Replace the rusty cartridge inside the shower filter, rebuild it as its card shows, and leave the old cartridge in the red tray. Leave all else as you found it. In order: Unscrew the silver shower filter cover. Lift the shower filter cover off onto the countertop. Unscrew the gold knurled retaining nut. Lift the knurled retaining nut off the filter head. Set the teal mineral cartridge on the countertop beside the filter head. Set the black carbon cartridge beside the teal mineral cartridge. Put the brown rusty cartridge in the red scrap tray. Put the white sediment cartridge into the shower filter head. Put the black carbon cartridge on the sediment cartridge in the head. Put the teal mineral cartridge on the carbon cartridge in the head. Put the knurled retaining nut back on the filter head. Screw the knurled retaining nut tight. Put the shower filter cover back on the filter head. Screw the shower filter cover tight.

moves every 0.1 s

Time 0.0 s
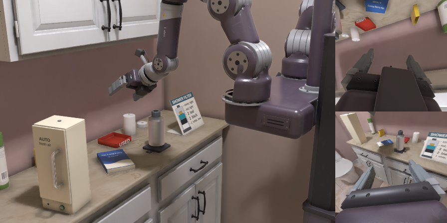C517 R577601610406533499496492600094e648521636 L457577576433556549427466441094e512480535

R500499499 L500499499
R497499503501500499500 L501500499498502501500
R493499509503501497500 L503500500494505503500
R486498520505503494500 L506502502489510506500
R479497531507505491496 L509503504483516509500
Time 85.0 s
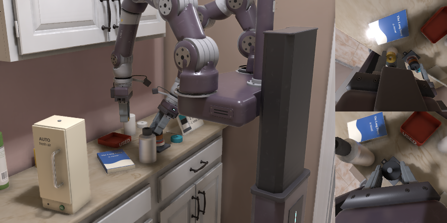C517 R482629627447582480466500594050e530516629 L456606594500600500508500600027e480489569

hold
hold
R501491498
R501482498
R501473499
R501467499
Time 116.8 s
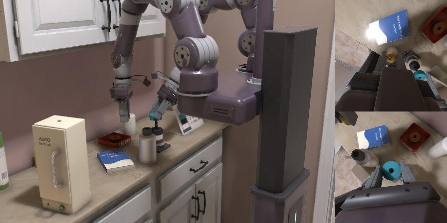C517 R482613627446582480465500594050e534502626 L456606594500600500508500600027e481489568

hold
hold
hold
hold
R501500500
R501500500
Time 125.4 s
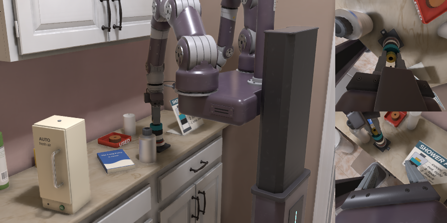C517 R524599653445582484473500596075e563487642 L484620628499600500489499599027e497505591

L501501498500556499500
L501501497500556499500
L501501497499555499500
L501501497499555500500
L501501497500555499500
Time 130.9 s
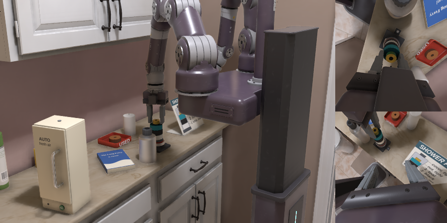C517 R524599653445582484473500596075e563486642 L484620628500600499401500516041e497505591

L500499499500457500500
L500499498500479500500
hold
hold
L500500499501500500481
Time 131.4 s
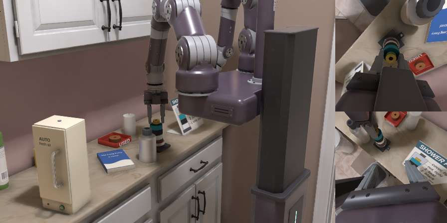C517 R524599653445582484473500596075e563486642 L484620628500600500401500487041e497505591

hold
hold
hold
L500499499500513500500
L500499499500535500493
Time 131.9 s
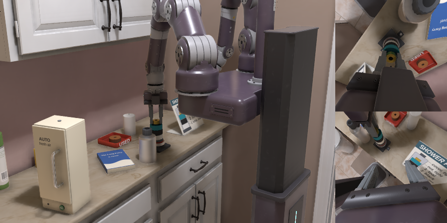C517 R524599653445582484473500596075e563486642 L484620628500600500400500495028e497505591

L501499499500550500504
L501499499500554500500
L501499498500555499500
L501499498500555499500
L501499498500555499500
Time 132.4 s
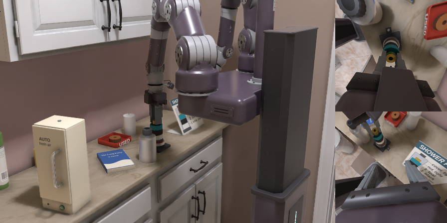C517 R524599653445582484473500596075e563486642 L484620628499600500450500587028e497505591

L501499498500555499500
L502499498500556499500
L502499498500556499500
L502499497500555499500
L502499497499555499500
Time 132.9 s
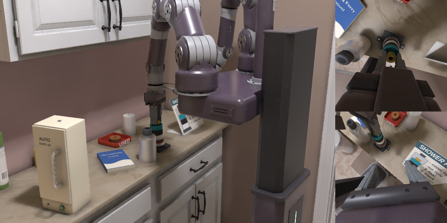C517 R524599653445582484473500596075e563486642 L484620629499600501550500586028e497505591

L502499497499555499500
L501499497499554499500
L501499497499554499500
L501499497499555499500
L501499497499555499500
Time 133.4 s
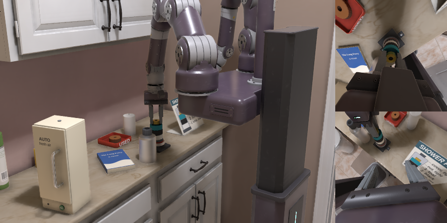C517 R524599653445582484473500596075e563486642 L484620629499600501599501511028e497505591

L501499496499555499500
L501499496499555499500
L500499497499556499500
L500499497499555499500
L500499497499554499500
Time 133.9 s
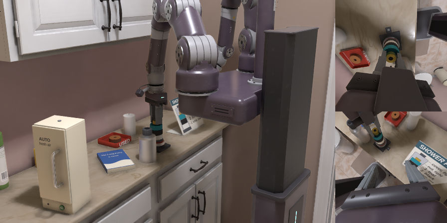C517 R524599653445582484473500596075e563486642 L484620629499600501558501419028e497506591

L500500497499554499500
L500500497499555499500
L500500497499555499500
L500500497499555499500
L500500498499555499500
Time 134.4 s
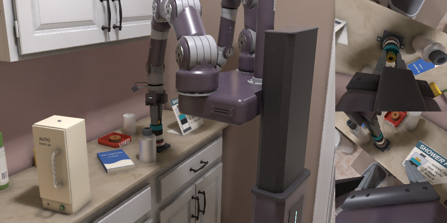C517 R524599653445582484473500596075e563486642 L484620628500600500450500413028e497506591

L500500498499555500500
L500500498500543500500
L500500498500520500500
L500500498500505500500
hold
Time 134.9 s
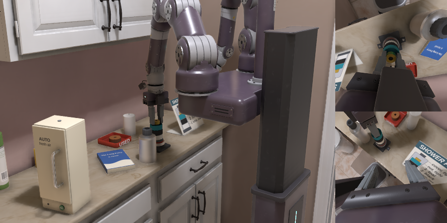C517 R524599653445582484473500596075e563486642 L484620628500600500415500448028e497506591

hold
L500500498500499500514
hold
L500499499
L500498499500500500500
L500498499500488500500
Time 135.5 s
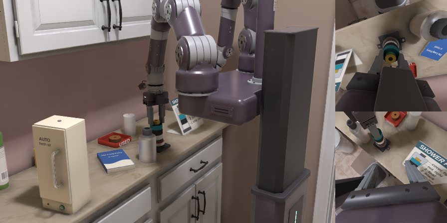C517 R524599653445582484473500596075e563486642 L484621628500600500415500447042e497506592

L500499499500465500500
L500499499500450500500
L500499499500446501500
L500499499500444501500
L501499499500445500500
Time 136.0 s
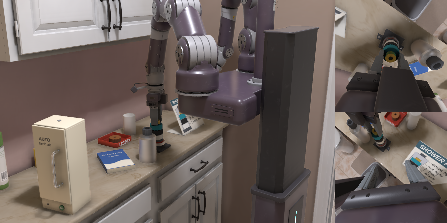C517 R524599653445582484473500596075e563486642 L484620628500600500485500401042e497506592

L500499498500444500500
L500499498500444501500
L500499498500445501500
L500499499500445500500
L500500499500446500500
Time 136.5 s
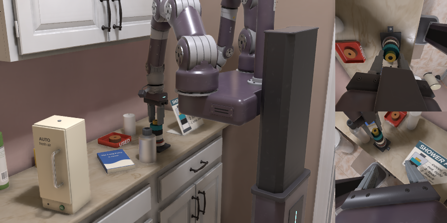C517 R524599653445582484473500596075e563486642 L484620628500600500578500438042e497506591

L500500499500446500500
L501499499500445500500
L501499498500445500500
L500499498500445500500
L500499499499445500500
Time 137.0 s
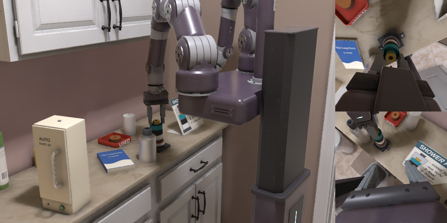C517 R524599653445582484473500596075e563486642 L484620628500600500593500536042e497506591

L500499499499444500500
L500499499500445501500
L500499499500446501500
L500499498500445501500
L500499498500446501500
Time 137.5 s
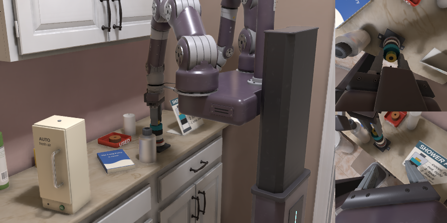C517 R524599653445582484473500596075e563486642 L484620628500600500515500599042e497506592

L500499499500445500500
L500499499501445500500
L500499499500445501500
L501499498500445501500
L501499498500445501500
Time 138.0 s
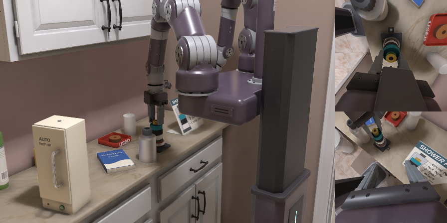C517 R524599653445582484473500596075e563486642 L484620628500600500422500562042e497506592

L500499499500446500500
L500499499500445500500
L500499498500457501500
L500499498500479501500
hold
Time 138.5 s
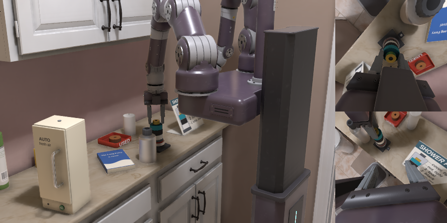C517 R524599653445582484473500596075e563486642 L484620628500600500401500487042e497506592

hold
L500499499500501500478
hold
hold
hold
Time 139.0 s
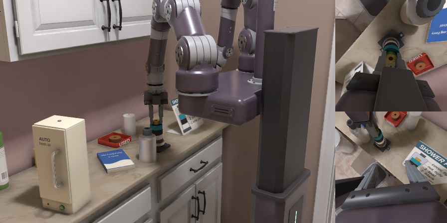C517 R524599653445582484473500596075e563486642 L484620628500600499401500487028e497506592

L500499499501512500500
L500499499501534499500
L501499499500550499490
L501499499500554499500
L501499499500555499500
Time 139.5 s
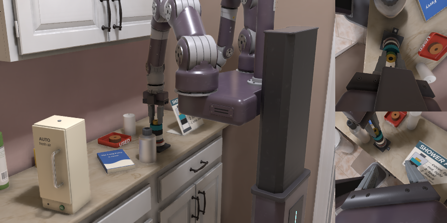C517 R524599653445582484473500596075e563486642 L484620628499600500414499551028e497506592

L501499499500555499500
L501499498500555498500
L502499498500554498500
L502499498499555499500
L502499498499555499500
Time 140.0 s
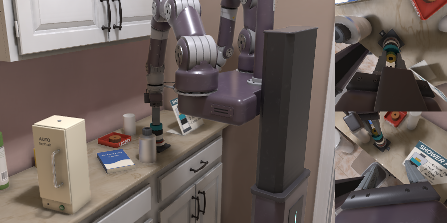C517 R524599653445582484473500596075e563486642 L483620628499600501500499600028e497505591

L502499497499555499500
L502499497499554499500
L502499497499555499500
L502499497499555499500
L501500496499555499500
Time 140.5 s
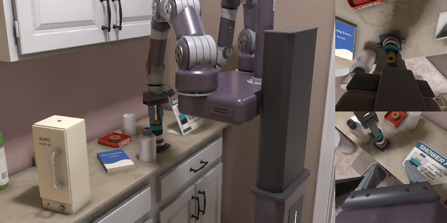C517 R524599653445582484473500596075e563486642 L484620629499600501581500559028e497505591

L501500496499556499500
L501500496499555499500
L501500496499555499500
L501500496499554500500
L500500496499556500500
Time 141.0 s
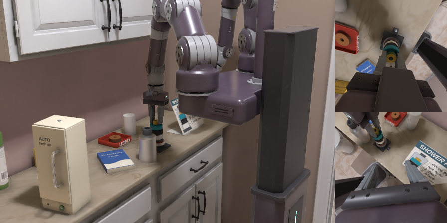C517 R524599653445582484473500596075e563486642 L484621629500600501591501459028e497506591

L500500496499555500500
L500500497499554500500
L500500497499554500500
L499500497499555500500
Re500500500 L499500497499555500500e499499504
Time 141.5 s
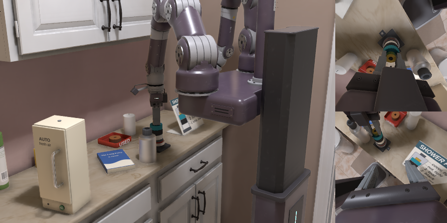C517 R524599653445582484473500596075e563486642 L484621628500600501500501400028e497506591

L499500497499555500500
L499500498499555500500
L499500498499556500500
L500500498500545500500
L501500497500523500500
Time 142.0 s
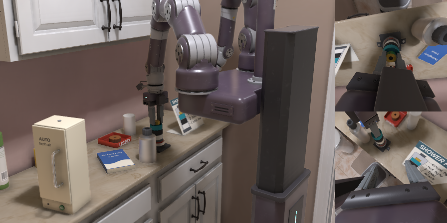C517 R524599653445582484473500596075e563487642 L484621628500600500419500441028e497505592

hold
L500500498
hold
L500500498500502500514
hold
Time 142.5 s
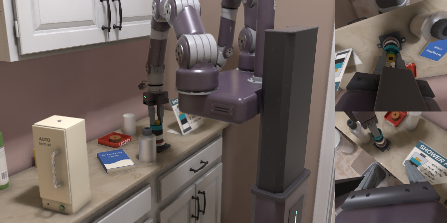C517 R524599653445582484473500596075e563486642 L484621628500600500416500446030e497505592

hold
hold
L500498499500488500500
L500498499500466500500
L500498499500463500500
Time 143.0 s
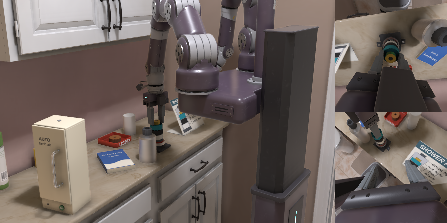C517 R524599653445582484473500596075e563487642 L484621628500600500430500429041e496505592

L500499499500480500500
hold
hold
L501499499500500501478
hold
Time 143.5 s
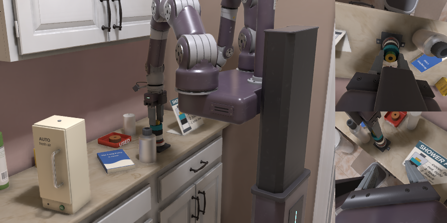C517 R524599653445582484473500596075e563487642 L484621628500600500444500417028e497506592

L500499498
hold
L500499498500506500500
L500499498500517500500
L500499498500527499500
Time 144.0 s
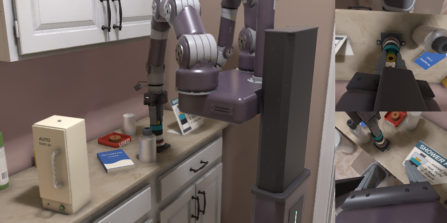C517 R524599653445582484473500596075e563486642 L484621628500600500431500427028e497505592

L500499498500529499500
L500499498500522500500
L500499498500513500500
hold
hold
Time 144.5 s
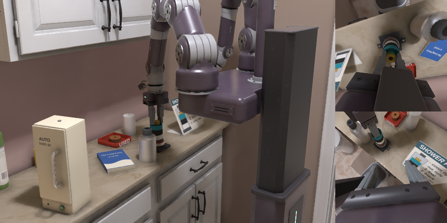C517 R524599653445582484473500596075e563486642 L484621628500600500416500446028e496505592

L500499498500502500528
hold
hold
hold
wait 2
L500497499500496500500
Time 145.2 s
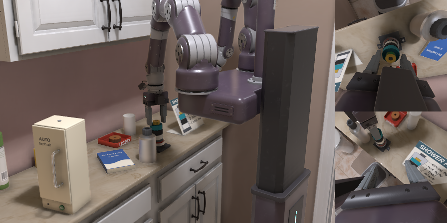C517 R524599653445582484473500596075e563487642 L484621628500600499415500447056e496505592

L500494499500489500500
L500489499500481500500
L500485498500473501500
L500483498500469501500
L500484497500467500500
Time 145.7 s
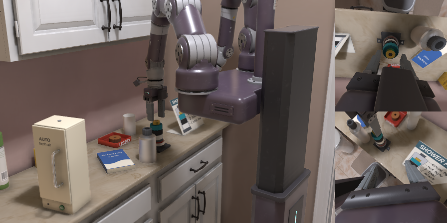C517 R524599653445582484473500596075e563487642 L484616628500600500437500422056e497501590

L499485495500466500500
L498488492500466500500
L497491489500467500500
L497494487500468500500
L497496485499467501500
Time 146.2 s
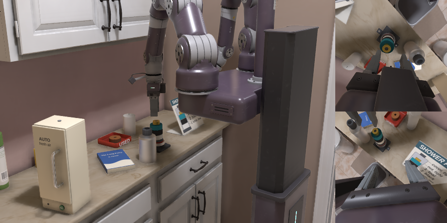C517 R524599653445582484473500596075e563487642 L483609624500600500502500400056e497495586

L496498483499467501500
L496498482500466500500
L495499482500466500503
L496499481500467500500
L496499481500467500500
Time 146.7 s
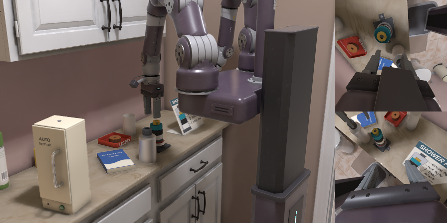C517 R524599653445582484473500596075e563487642 L481609615500600500561500421059e495492582

L495499482499467500500
L495500482499467500500
L496499482500467501500
L496499481500466501500
L495499481500466500500
